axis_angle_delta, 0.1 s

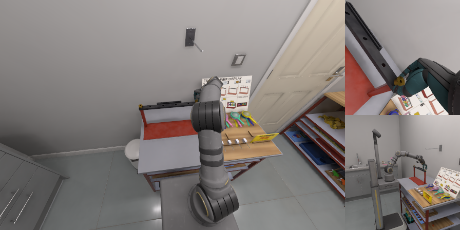R 591 -97 1049, 0 0 -100, 98 20 0, 14, tips 12 19 104, 13 56 105, 5 36 61. Base. Head -8 47. Camera 19 148 1554, 67 -9 -73, -14 -99 0

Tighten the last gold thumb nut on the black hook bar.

position: 0.0 0.0 0.0; rotation: -0.57 0.33 -0.75 0.1; gripper: 1.8; thumb: -0.6 -0.2 0.0; index: 0.7 0.1 0.0; middle: 0.0 0.0 0.0
